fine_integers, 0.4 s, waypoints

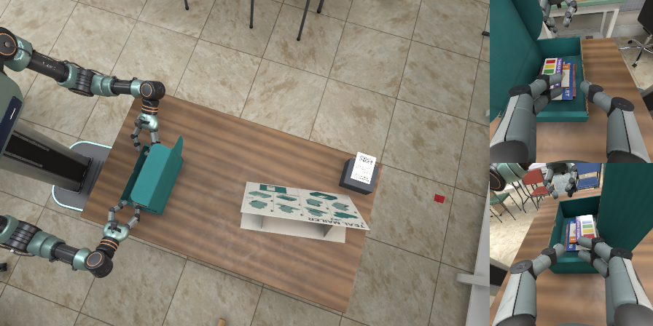R 508 -125 117, -2 89 -45, 99 -3 -11, 20, tips 0 -19 145, 12 18 146, -12 18 146. L 491 95 117, -3 -86 -51, -99 11 -13, 27, tips 0 23 146, 12 -21 147, -12 -21 147. Base. Camera 967 -157 1327, -6 24 -97, 97 24 -1
50801,-12516,11667,-16027,-14436,-8639,2039,0,-1928,14501,1151,1833,14613,-1152,1809,14604,49118,9547,11702,14499,-17451,9661,2668,0,2255,14594,1152,-2124,14687,-1152,-2123,14682,0,0,0

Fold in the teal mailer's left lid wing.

46133,-4123,9949,-16258,-15178,-9308,2103,0,-1893,14489,1152,1856,14608,-1152,1847,14616,57073,17250,13574,13742,-19317,11043,3956,0,3014,14583,1152,-2890,14691,-1151,-2886,14692,-2,-1,1
